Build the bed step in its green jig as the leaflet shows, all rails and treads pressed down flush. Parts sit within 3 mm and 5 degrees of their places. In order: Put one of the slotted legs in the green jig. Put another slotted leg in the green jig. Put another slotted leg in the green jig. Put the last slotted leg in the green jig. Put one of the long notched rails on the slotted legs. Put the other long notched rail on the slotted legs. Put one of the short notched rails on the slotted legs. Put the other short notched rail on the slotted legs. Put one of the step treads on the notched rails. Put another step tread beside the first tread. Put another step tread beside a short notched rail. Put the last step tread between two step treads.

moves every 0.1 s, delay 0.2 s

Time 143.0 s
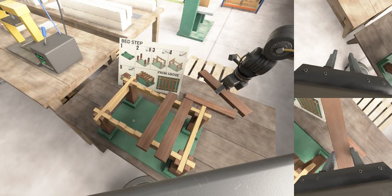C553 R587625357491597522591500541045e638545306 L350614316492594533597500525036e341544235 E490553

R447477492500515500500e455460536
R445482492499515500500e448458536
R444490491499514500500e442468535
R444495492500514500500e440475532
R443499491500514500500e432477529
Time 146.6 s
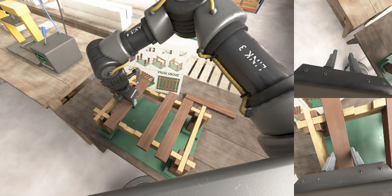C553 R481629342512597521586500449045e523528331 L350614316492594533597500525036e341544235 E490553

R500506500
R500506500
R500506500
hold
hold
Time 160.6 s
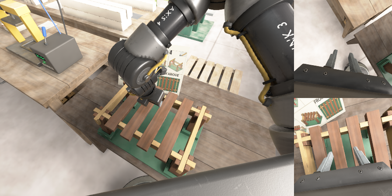C553 R514615336519593533586500450064e539510330 L350614316492594533597500525036e341544235 E490553

R557488515
R557489514
R557489514e564492495
R558489514e566493490
R557488514e566496486
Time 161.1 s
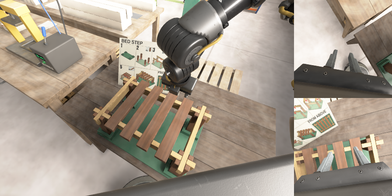C553 R539610342518593532586500450064e570506331 L350614316492594533597500525036e341544235 E490553

R551490512e560500485
R543492511e550501484
R530494508
R519496505
R508497502
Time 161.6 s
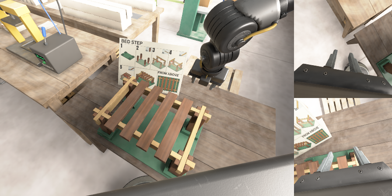C553 R562605348518593532586500450064e597505324 L350614316492594533597500525036e341544235 E490553

hold
hold
hold
hold
hold
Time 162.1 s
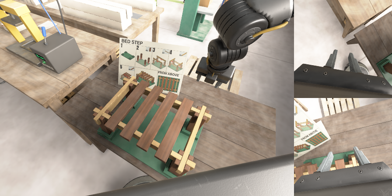C553 R564605349519593533586500450064e600505323 L350614316492594533597500525036e341544235 E490553

hold
hold
hold
hold
hold
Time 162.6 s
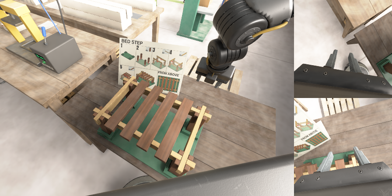C553 R564605349519593533586500450064e600505323 L350614316492594533597500525036e341544235 E490553

hold
hold
hold
hold
hold
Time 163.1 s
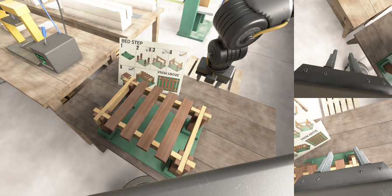C553 R564605349519593533586500450064e600505323 L350614316492594533597500525036e341544235 E490553

done
